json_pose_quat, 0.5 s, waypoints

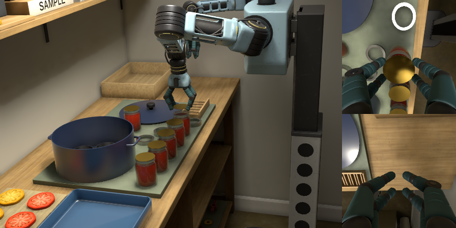R 448 -395 208, 0 0 -100, -1 -100 0, 13, tips 19 -14 131, 19 14 131, -19 14 131, -19 -14 131. L 361 113 143, -1 -1 -100, -100 0 1, 49, tips 18 33 131, 19 -33 131, -19 -33 131, -19 33 131. Base. Camera -148 1719 777, 30 -88 -37, -95 -30 -6
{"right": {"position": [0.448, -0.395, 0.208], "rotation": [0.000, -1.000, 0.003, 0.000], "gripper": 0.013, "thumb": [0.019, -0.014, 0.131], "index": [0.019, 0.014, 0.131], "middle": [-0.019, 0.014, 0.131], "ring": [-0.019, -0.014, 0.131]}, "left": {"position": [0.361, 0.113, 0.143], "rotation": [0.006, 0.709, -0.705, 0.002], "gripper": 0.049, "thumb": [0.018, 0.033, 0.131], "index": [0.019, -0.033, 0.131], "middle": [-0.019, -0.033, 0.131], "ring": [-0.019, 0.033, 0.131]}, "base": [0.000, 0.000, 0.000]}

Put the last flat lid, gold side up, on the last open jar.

{"right": {"position": [0.449, -0.395, 0.208], "gripper": 0.012, "middle": [-0.019, 0.013, 0.131]}, "left": {"position": [0.360, 0.114, 0.119], "rotation": [0.008, 0.709, -0.705, 0.004], "gripper": 0.034, "thumb": [0.018, 0.031, 0.131], "index": [0.019, -0.029, 0.131], "middle": [-0.019, -0.030, 0.130], "ring": [-0.019, 0.030, 0.130]}}
